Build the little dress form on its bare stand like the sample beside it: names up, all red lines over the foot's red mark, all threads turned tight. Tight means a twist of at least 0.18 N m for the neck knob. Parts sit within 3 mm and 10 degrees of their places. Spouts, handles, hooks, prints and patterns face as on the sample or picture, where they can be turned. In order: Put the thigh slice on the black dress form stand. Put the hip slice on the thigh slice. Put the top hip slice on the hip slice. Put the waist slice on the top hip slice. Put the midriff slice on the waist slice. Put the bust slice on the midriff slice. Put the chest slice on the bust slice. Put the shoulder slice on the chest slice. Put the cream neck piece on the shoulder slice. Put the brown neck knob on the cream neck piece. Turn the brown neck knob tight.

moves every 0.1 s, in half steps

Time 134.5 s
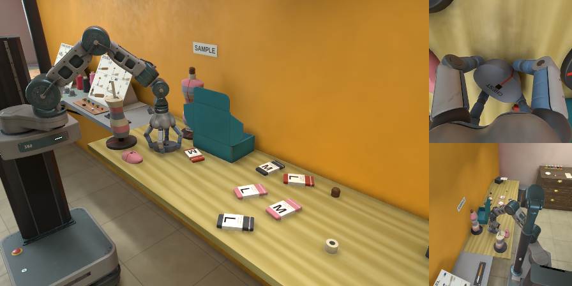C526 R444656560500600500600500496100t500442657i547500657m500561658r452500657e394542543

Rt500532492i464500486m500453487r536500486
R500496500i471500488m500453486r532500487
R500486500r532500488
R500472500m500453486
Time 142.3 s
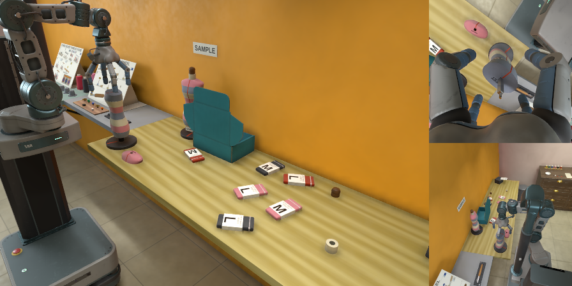C526 R391589569501600500446500584132t500425657i575500657m500576658r425500658e339518518

R505504400498472501500
R511526399500470500500
R520550407500472500500
R532576428500480500500
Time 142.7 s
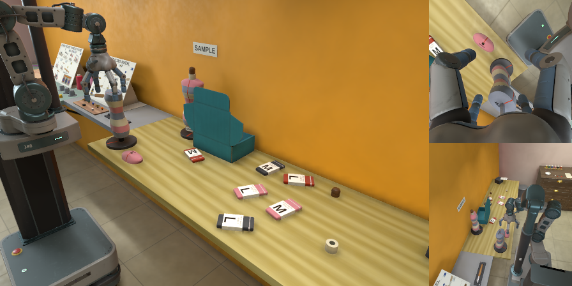C526 R394594548500600501429500571132t500425657i575500657m500576658r425500658e333518511

R542596448499486498500
R549608465499490498500
R551614478
R552618487499498498500
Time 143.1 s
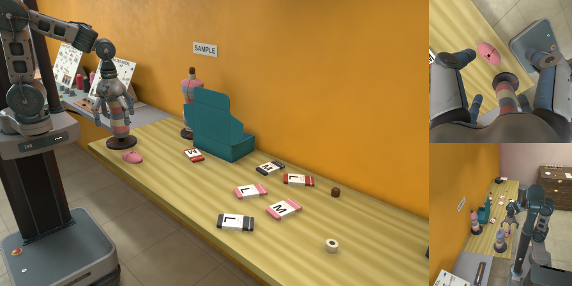C526 R403617539499600501424499565132t500425657i575500657m500576658r424500658e345518515

R551616493
R542606497
R532594499
R518570502
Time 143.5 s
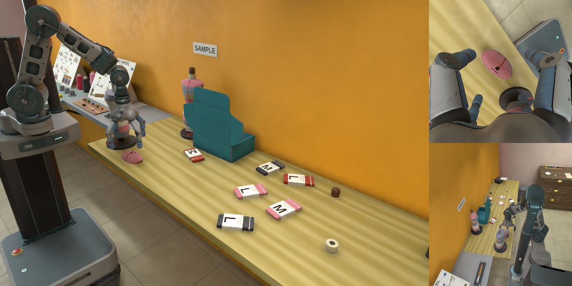C526 R412640538499600500423499564132t500425657i575500657m500576658r424500658e364524522

R510546503
R504522502
R501508502
R500502500
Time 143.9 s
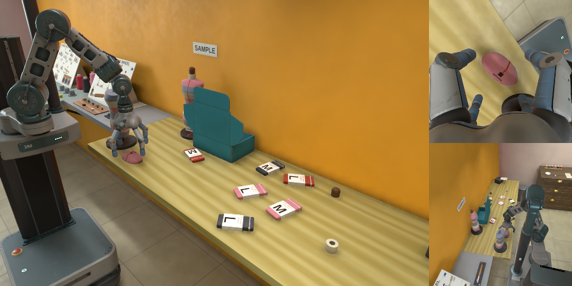C526 R414646538500600500423500564132t500425657i575500657m500576658r424500658e369526523

hold
hold
R499508498
R499518498
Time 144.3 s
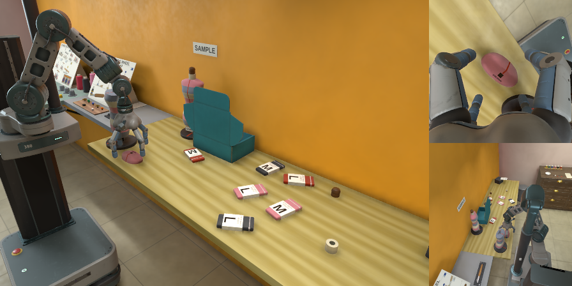C526 R414647538500600500423500564132t500425657i575500657m500576658r424500658e370526523

R499528498
R500534500
R498532501
R500528500t500507500i494500500m500495500r506500500
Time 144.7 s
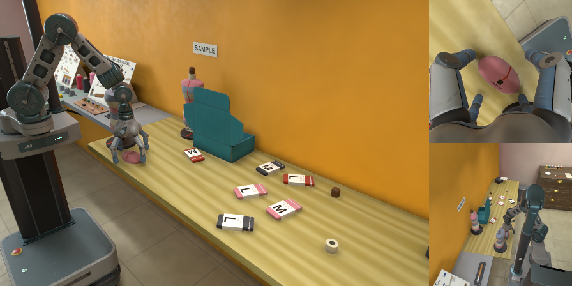C526 R413655538500600500423500564132t500425657i575500657m500576658r425500658e374529525

R500518500t500513500i488500500m500489500r512500500
R500510500t500513500i488500500m500489500r512500500
Rt500513500i488500500m500489500r512500500
Rt500499500i488500500m500496500r512500500
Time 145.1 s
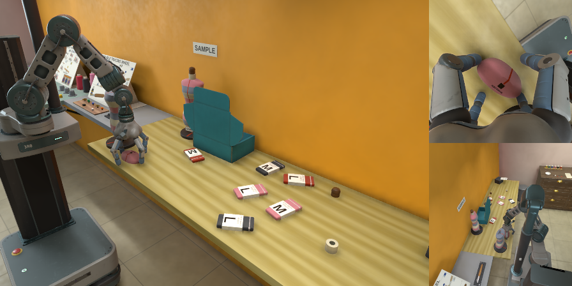C526 R413656538500600500423500564111t500437657i564500657m500568658r437500658e376531525

Ri488500500m500501500r512500500
Ri488500500r512500500
Ri488500500r512500500
Ri488500500r512500500
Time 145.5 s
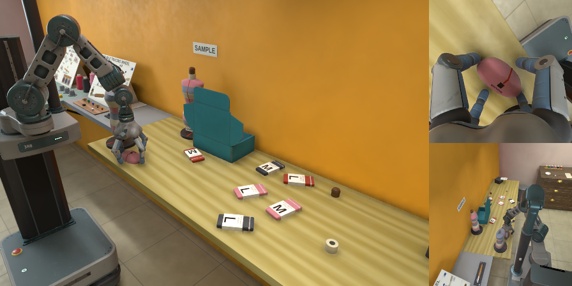C526 R414656538500600500423500564115t500434657i552500657m500568658r449500658e376531525

Ri488500500r512500500
Rt500501500i492500500r502500500
Rt500513500i485500497m500481500r515500496
Rt500526497i471500490m500463495r530500489
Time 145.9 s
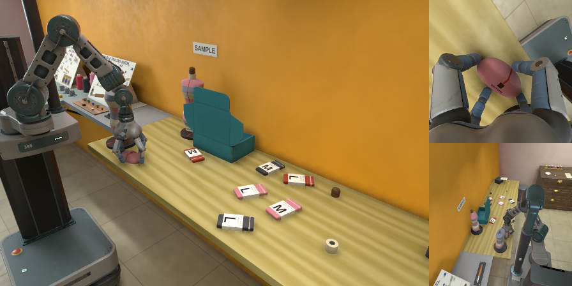C526 R413656538500600500423500564110t500437657i540500657m500566658r460500656e376531525

Rt500534494i461500483m500450489r540500482
Ri470500486m500451488r531500485
Ri473500487m500451488
hold
R500498500m500452489
R500488500
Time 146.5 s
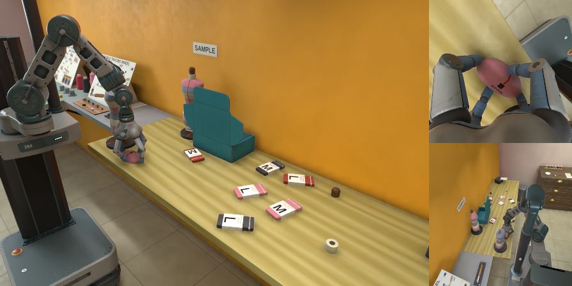C526 R414656538500600500423500564108t500438657i534500655m500565658r465500655e376531525

R500474500
R500456500
R501444502500502500500
R509434516500506500500
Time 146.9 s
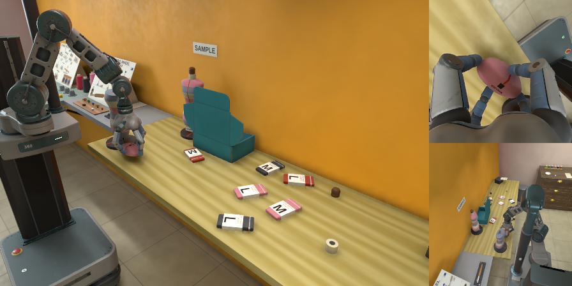C526 R414646538500600500424500565108t500438657i534500655m500565658r465500655e370527524

R520426535500510500500
R530418552498516501500
R534412564498520501500
R531410574500520500500
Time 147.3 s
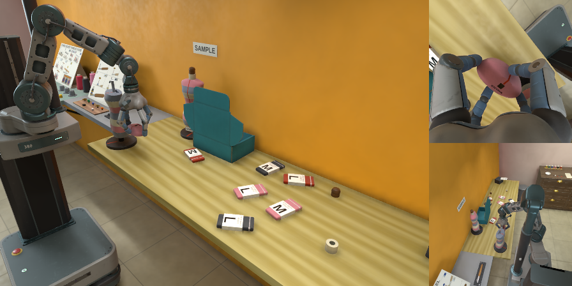C526 R420628550501600500433501574108t500438657i534500655m500565658r465500655e364523526

R523410577501518502500
R515410580501516502500
R508410580500514500500
R497410581500512500500
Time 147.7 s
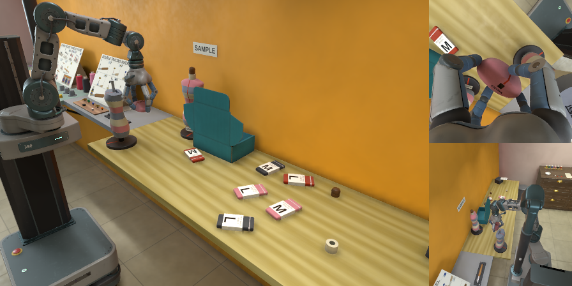C526 R422608567501600500442500581108t500438657i534500655m500565658r465500655e362521533

R487412581500512500500
R475412579500510500500
R463414576501510502500t500531494i474501488m499451488r530501486
R447422563501508502500
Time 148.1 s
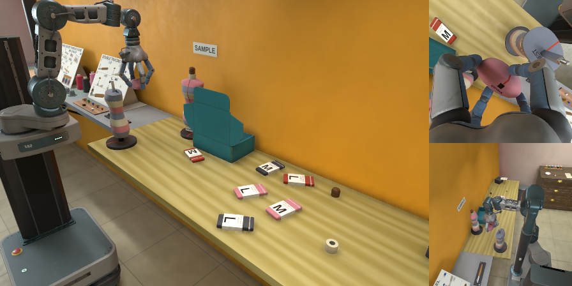C526 R416589584501600500449500586108t500438657i534500655m500565658r465500655e359520539

R431432547500506500500
R422448529
R422462514
R441478503
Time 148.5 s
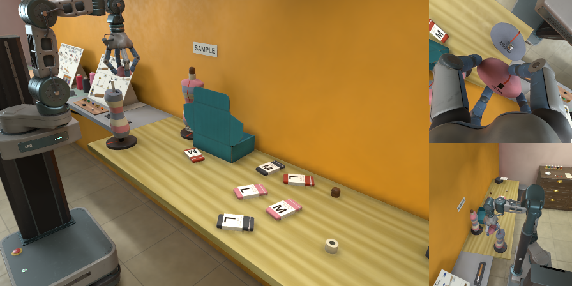C526 R400578589501600500451500587108t500438657i534500655m500565658r465500655e351518537

R463488500
R482494498i474501488m499452488r529501486
R492498499
R496498498500500503500i474501488m499452488r529501486
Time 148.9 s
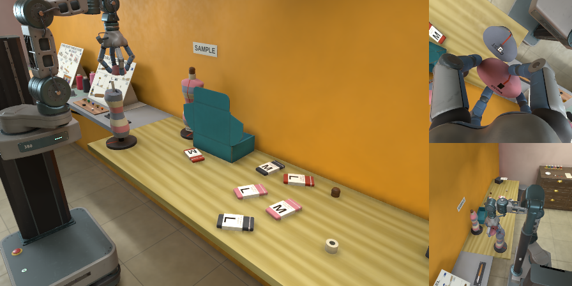C526 R396578589501600500450500587108t500438657i534500655m500565658r465500655e349518534

Ri474501488m499452488r529501486
Ri474501488m499452488r529501486
R500500500i474501488m499452488r529501486
Ri474501488m499452488r529501486
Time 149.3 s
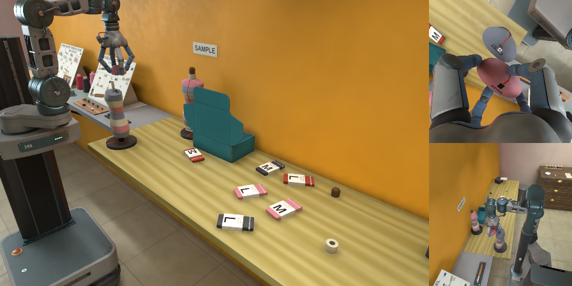C526 R396577589500600500451500587108t500438657i534500655m500565658r465500655e349518535

Ri474501488m499452488r529501486
R499500496i474502489m499452489r529501487
R494500477i474502489m499452489r529502487
R489500457500498500500i474502489m499452489r529502487
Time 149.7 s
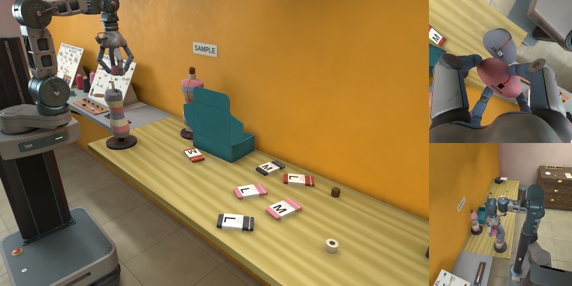C526 R395578586500600500451500587108t500438657i534500655m500565658r465500655e348518533

R486500446i474502489m499452489r529502487
R486500446i474502489m499452489r529502487
R490502458i474502489m499452489r529502487
R493504473i474502489m499452489r529502487
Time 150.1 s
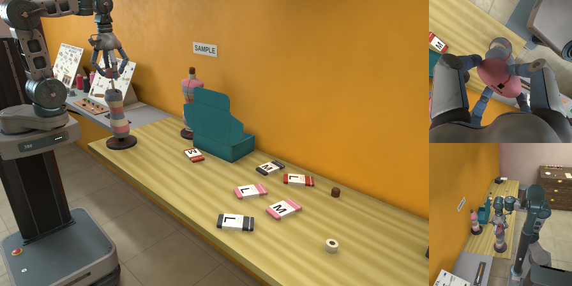C526 R392578576500600500450500587108t500438657i534500655m500565658r465500655e342518525

R498510487500500500500i474502489m499452489r529502487
R499514496i474502489m499452489r529502487
R499516498i475502489m499452489r529502487
R500518500i475502489m499452489r529502487
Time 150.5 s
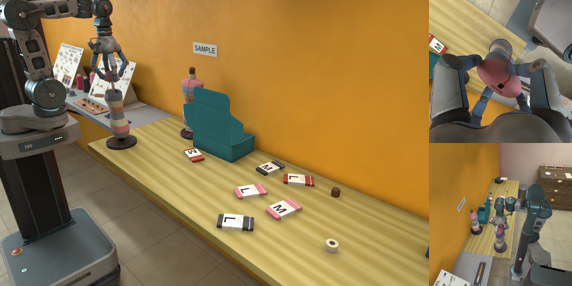C526 R392581575500600500450500587108t500438657i534500655m500565658r465500655e342518523

R500520500i475502489m498452489r529502487
R500516500i475502489m498452489r529502487
R500510500i475502489m498452489r529502487
Ri475502489m498452488r529502487
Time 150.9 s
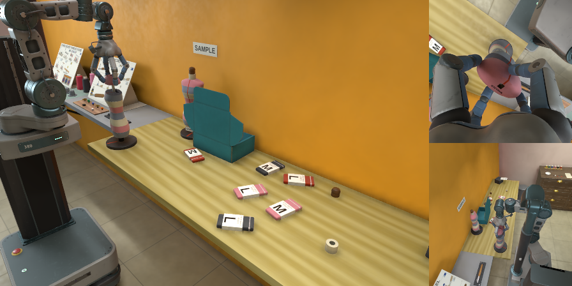C526 R392584575500600500450500587108t500438657i534500655m500565658r465500655e342518523

Ri475502489m498452488r529502487
Ri475502489m498452489r529502487
Ri475502489m498453489r529502487
R498508501i475502489m498452488r529502487
R498518501i475502489m498452488r529502487
R500526500i475502489m498452488r529502487
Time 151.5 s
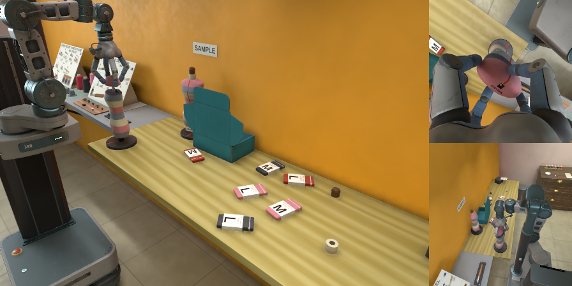C526 R392586575500600500450500587108t500438657i534500655m500565658r465500655e342518523

R500530500i475502489m498453488r529502487
R500526500i475503489m498453488r529502487
R500522500i475503489m498453488r529503487
R500520500i475503489m498453489r529503487
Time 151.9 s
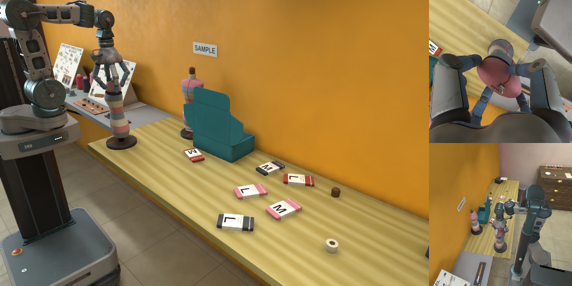C526 R392591575500600500450500587108t500438657i534500655m500565658r465500655e342518523

R500518500i475503489m498453489r529503487
R500512500i475503490m498453489r529503487
R500508500t500523497i481502493m498464494r522502492
Rt500508500i493501498m499487500r508501498
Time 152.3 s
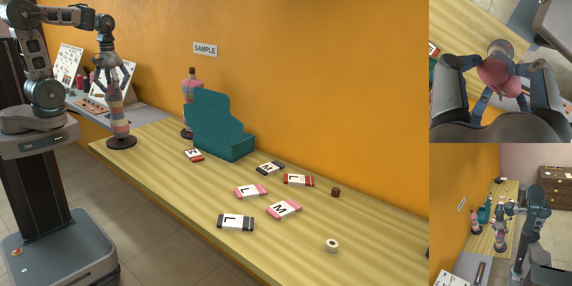C526 R392595575500600500450500587108t500438657i534500655m500565658r465500655e343518524

Rt500499500i501500500m500501500r499500500
Rt500497500i503500500m500503500r497500500
Rt500495500i505500500m500505500r495500500
Rt500484500i533500502m500517500r468500501
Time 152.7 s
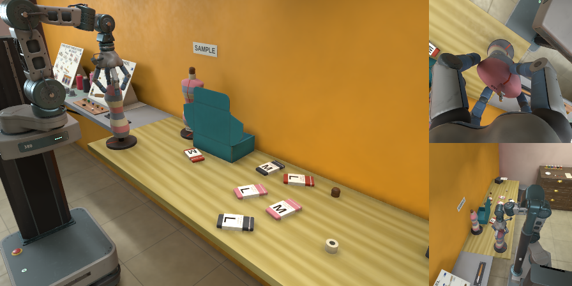C526 R392595575500600500450500587117t500434657i539500655m500570658r460500656e343518524

Rt500480500i545500501m500521499r459500501
Rt500488500i535500501m500513499r467500501
Rt500501500i517500500m500502500
Rt500505500i504500500m500494500
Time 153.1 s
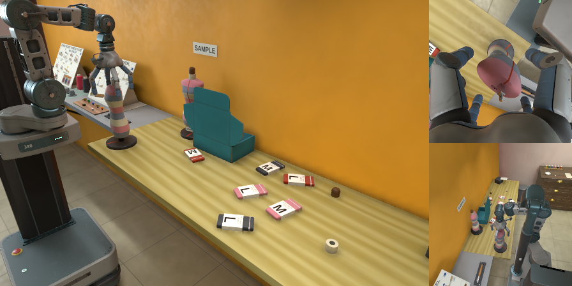C526 R392595575500600500450500587147t500419657i576500657m500585657r425500657e343518524

Rm500492500
hold
hold
hold
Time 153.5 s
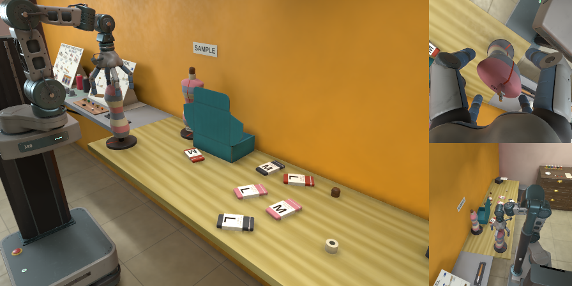C526 R392595575500600500450500587135t500423657i577500657m500577657r424500657e343518524

R499484498
R502470499
R507462495
R517462490500502500500t500506500i494500500m500494500r507500500
